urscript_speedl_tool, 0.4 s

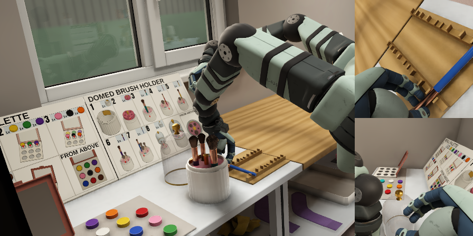R 61 230 1080, 19 71 -68, -96 -2 -29, 18, tips 13 24 104, 20 55 106, 5 55 105, -8 34 55. L 91 441 971, -22 96 -17, -72 -28 -63, 10, tips 13 -29 103, 20 -53 105, 5 -51 104, -8 -34 55. Base. Camera 469, -3 28 96, 99 12 0

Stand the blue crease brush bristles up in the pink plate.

speedl(in_tool([0.000, 0.000, 0.000, 0.00, 0.00, 0.00]), a=5) # right
rq_move(197) # right
set_thumb([0.000, 0.000, 0.000]) # right
set_index([0.000, 0.000, 0.000]) # right
set_middle([0.000, 0.000, 0.000]) # right
set_ring([0.000, 0.000, 0.000]) # right
speedl(in_tool([0.000, 0.000, 0.000, 0.00, 0.00, 0.00]), a=5) # left
rq_move(197) # left
set_thumb([-0.004, 0.034, 0.011]) # left
set_index([0.003, -0.013, 0.004]) # left
set_middle([0.000, -0.018, 0.006]) # left
set_ring([0.000, 0.000, 0.005]) # left
set_base([0.000, 0.000, 0.000])
